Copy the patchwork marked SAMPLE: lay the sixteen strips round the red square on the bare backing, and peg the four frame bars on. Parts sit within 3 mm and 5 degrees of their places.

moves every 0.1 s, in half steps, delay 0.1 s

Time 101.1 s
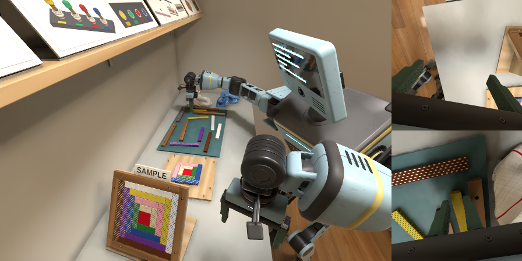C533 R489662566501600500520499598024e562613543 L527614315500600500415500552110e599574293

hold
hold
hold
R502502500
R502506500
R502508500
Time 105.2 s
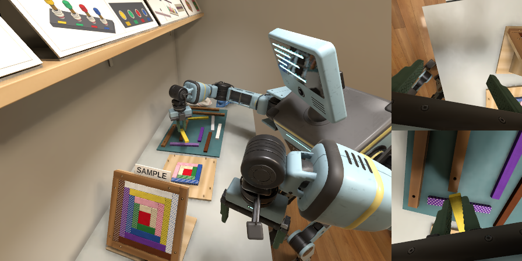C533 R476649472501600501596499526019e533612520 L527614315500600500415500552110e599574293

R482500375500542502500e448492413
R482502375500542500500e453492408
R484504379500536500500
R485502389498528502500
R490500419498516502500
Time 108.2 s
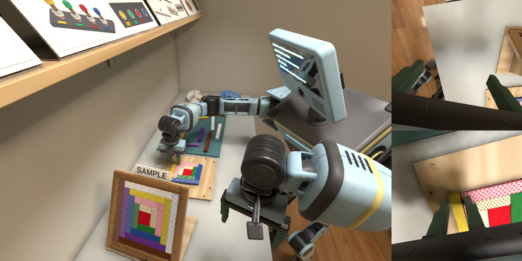C533 R471662425501600505598500481029e516616484 L527614315500600500415500552110e599574293

R500500500
hold
hold
hold
R500482500
R502464502
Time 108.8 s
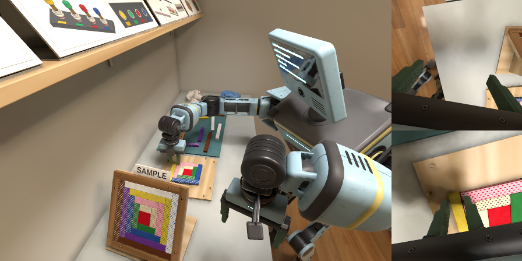C533 R471661425501600505598500481026e516615484 L527614315500600500415500552110e599574293

R503448516500492500500
R506444536500480500505
R513456569498464498500
R519476595498452498500
R520490613498448498500
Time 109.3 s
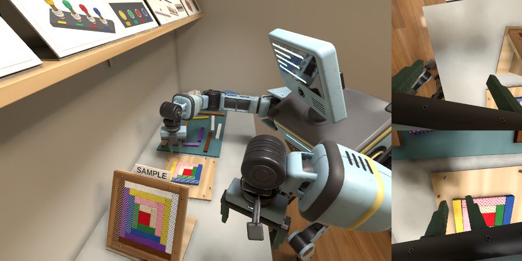C533 R473650435501600504600499501031e518611491 L527614315500600500415500552110e599574293

R522498619500446498500e547498600
R524502623500444498500
R524500623498444498500
R524500621498446496500
R522500621500446498500
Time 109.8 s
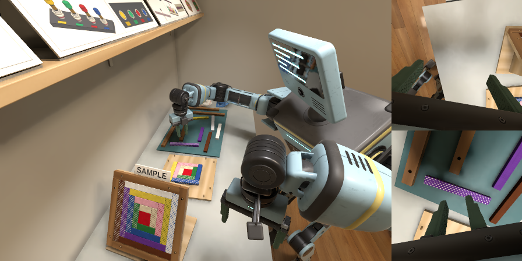C533 R479649468500600503587499550031e531611517 L527614315500600500415500552110e599574293

R522500621500444498500
R524500621498444498500
R524502621498444498500
R522502621500444500500
R522504621500444500500
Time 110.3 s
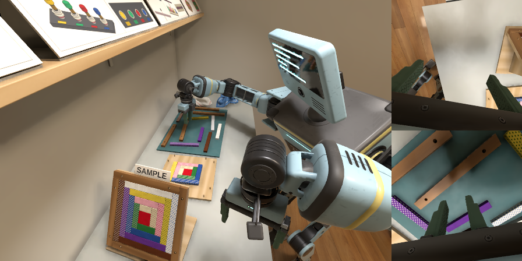C533 R485649501500600502550498586031e549612535 L527614315500600500415500552110e599574293

R524508619498444498500
R522512615498444500500
R521512605500448500500
R514510579500460500500
R508506548500474500500
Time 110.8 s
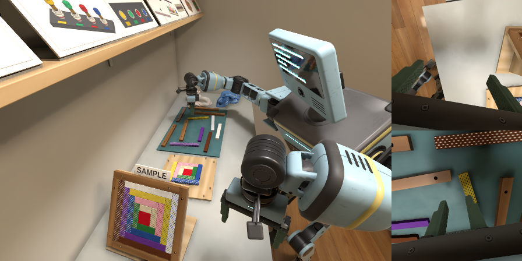C533 R491652532500600501503499600031e565612544 L527613315500600500415500552110e599574293

R505504522500486500500
R502500506
hold
hold
R498516498
R498530498
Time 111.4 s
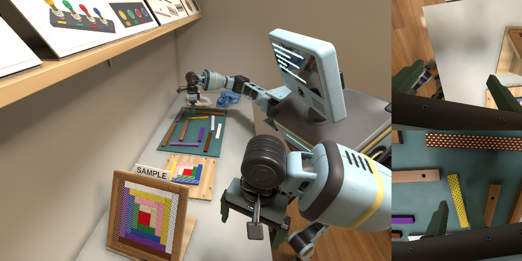C533 R492652536500600501494499600031e567612545 L527614315500600500415500552110e599574293

R500536500
R500536500
R500532500
R500526500
R500520500
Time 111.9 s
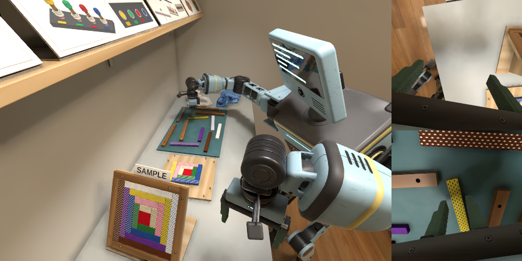C533 R491661536500600501494499600031e568612545 L527614315500600500415500552110e599574293

R498514500
R500508500
R500504500
R500502500
hold
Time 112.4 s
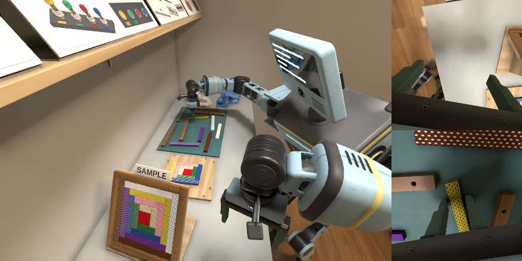C533 R491665536500600501494499600031e568612546 L527614315500600500415500552110e599574293

hold
R500500500500500500484
hold
hold
hold
hold
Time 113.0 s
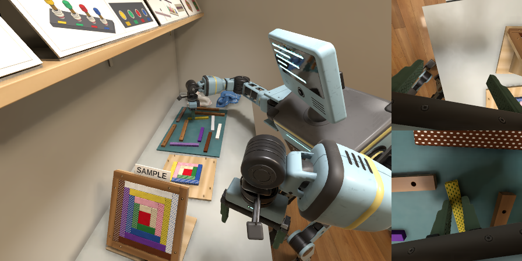C533 R491665536500600501494499600019e568612546 L527614315500600500415500552110e599574293

R500500500500500500494
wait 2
R500480500
R500458498
R500440490
R499432476500502500500
R495448446500504500500
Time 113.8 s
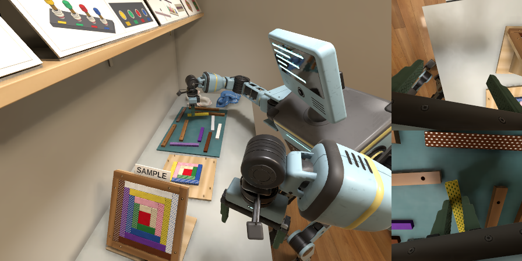C533 R491655535500600500494500600019e568612545 L527614315500600500415500552110e599574293

R490472417500506500500
R485490397500508500500
R484498385500508500500
R486500381500506500500e447500471
R486500381500506500500e444496467 Le500494500
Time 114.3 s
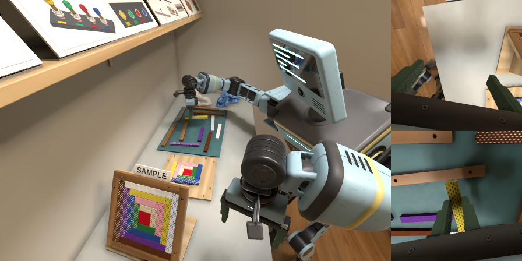C533 R488649509499600501501499600019e558612541 L527614315500600500415500552110e599574293

R486500383500508500500e440496463
R486500383500508500500
R486498383498508500500
R486500381498506500500
R486502381500506500500
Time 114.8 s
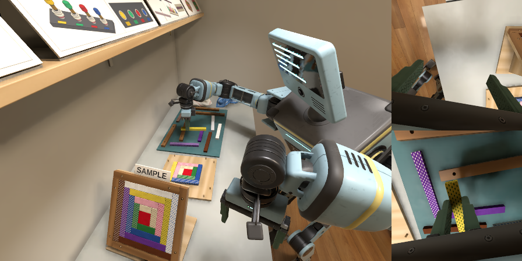C533 R484649477499600501508499600019e542612530 L527614315500600500415500552110e599574293

R486500381500508500500e438494427
R486500383500508500500e442492421
R486502383498508500500e446494417
R486504387498508500500
R487502397500506500500
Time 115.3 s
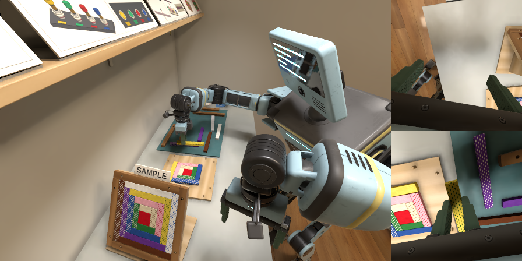C533 R481650445500600501515499599019e525611509 L527614315500600500415500552110e600574293

R490500423500504502500
R494502454500504502500
R497500480
hold
R500500500
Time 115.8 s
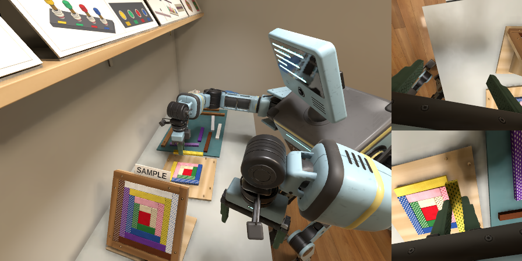C533 R479650430499600501518499598019e519611494 L527614315500600500415500552110e599574293

hold
R500502500
R500510500500500502500
R500520500
R500530500500502504500
R500534500502502506500
R500532500502500506500
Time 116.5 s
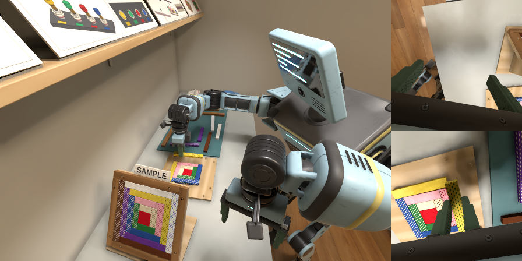C533 R479654430498600501519500598019e519612495 L527614315500600500415500552110e599574293

R500528498
R500526500500500502500
R500520500
R498510498
R498504496
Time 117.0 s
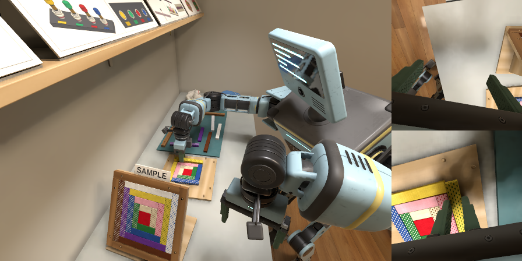C533 R479661430494600502519500598019e519616496 L527614315500600500415500552110e599574293

R500502496
R500502496
R500502498
hold
hold
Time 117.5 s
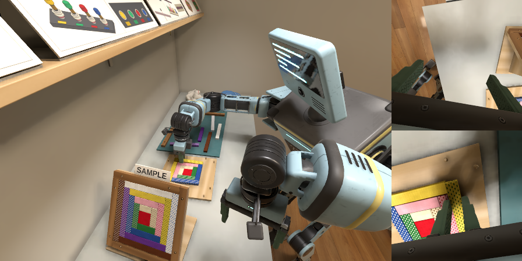C533 R479662429494600502519500598019e519616496 L527614315500600500415500552110e599574293

hold
R500500500500500500510
R500500500500500500507
hold
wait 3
R500484500
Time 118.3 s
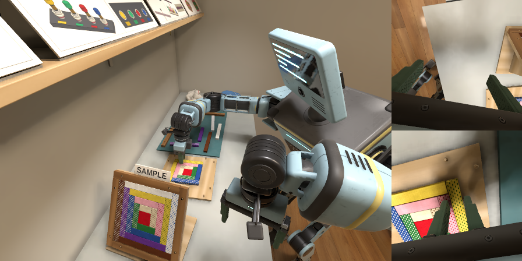C533 R479662429494600501519500598026e519616496 L527614315500600500415500552110e599574293

R500464502
R504448508500492500500
R509444518500480500505
R516458535502466498500
R521476551502454498500
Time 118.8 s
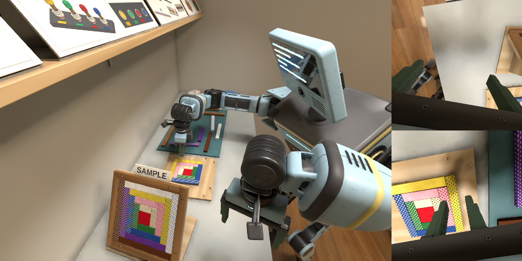C533 R480651432494600501509500600031e520612497 L527614315500600500415500552110e599574293

R525492559502448496500e527492557
R529498564502446496500
R529500564502446498500
R529500564502446498500
R527500565502444496500
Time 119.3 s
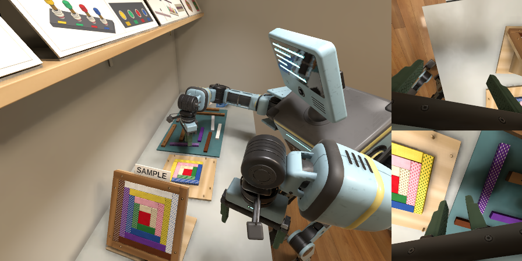C533 R488649450496600501456498590031e529611515 L527614315500600500415500552110e599574293

R529500566502444496500
R529500564502446498500
R529502564500446498500
R527506563500446496500
R527508563500446496500
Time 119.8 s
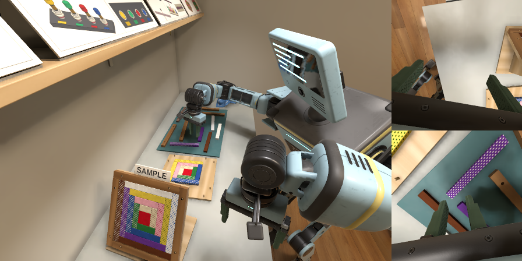C533 R495650466498600500420498560031e538612526 L527614315500600500415500552110e599574293

R527510559500446498500
R525512555500448498500
R518510541502460498500
R511506527500474498500
R505504512500488500500
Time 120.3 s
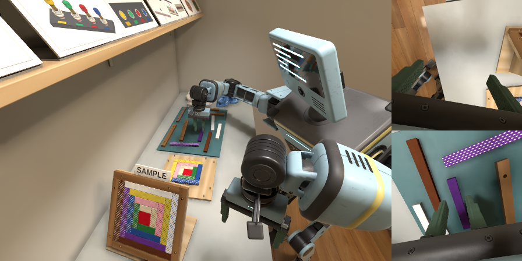C533 R501652480500600500402500521031e551613537 L527613315500600500415500552110e599574293

hold
hold
hold
R500514500
R500528500
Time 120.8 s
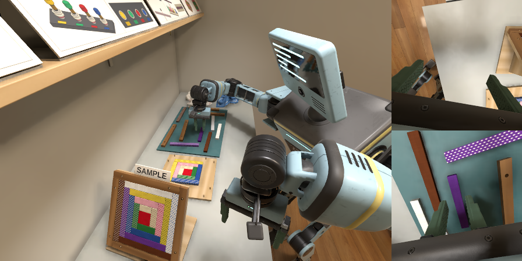C533 R501653481499600500402499518031e552613538 L527614315500600500415500552110e599574293

R500536500
R500536498
R500532498
R500526500
R500520500
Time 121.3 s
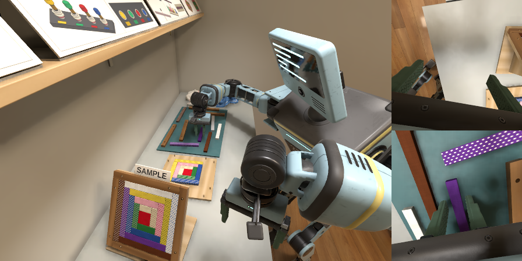C533 R502662481499600500402499518031e553614538 L527614315500600500415500552110e599574293

R500514500
R500508500
R500504500
hold
hold
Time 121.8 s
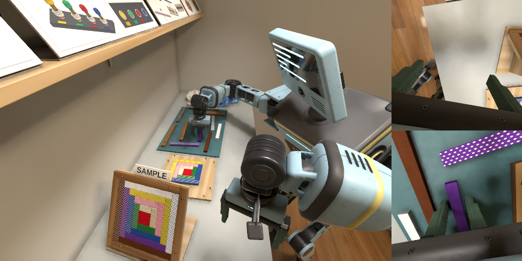C533 R502665481500600500402500518031e553614538 L527614315500600500415500552110e599574293

hold
R500500500500498498484
hold
R500500500500500500500
hold
hold
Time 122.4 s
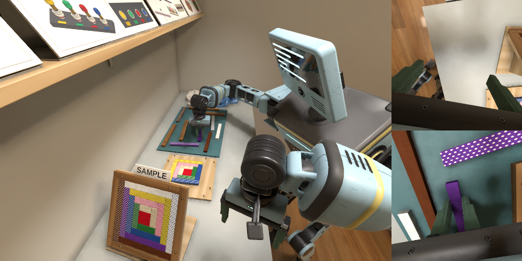C533 R502665481500600500401500517019e553614538 L527614315500600500415500552110e599574293

R500500500500500500494
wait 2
R500480500
R500458498
R500440490
R501434476
R501450448e457488472
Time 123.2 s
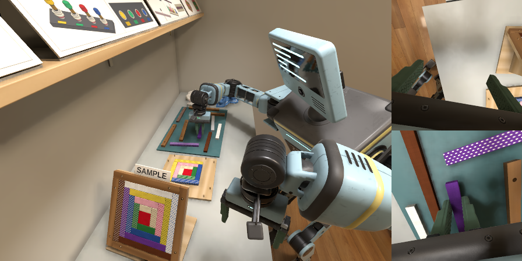C533 R502657480500600500401500517019e552613537 L527614315500600500415500552110e599574293

R500472418
R501488396
R502498386
R502500384
R500500384e434490415
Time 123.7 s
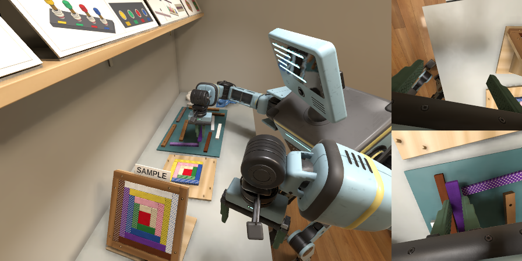C533 R502649457500600500401500517019e536612524 L527614315500600500415500552110e599574293

R500500382
R502500382498502500500
R502502382
R502502384
R502502388
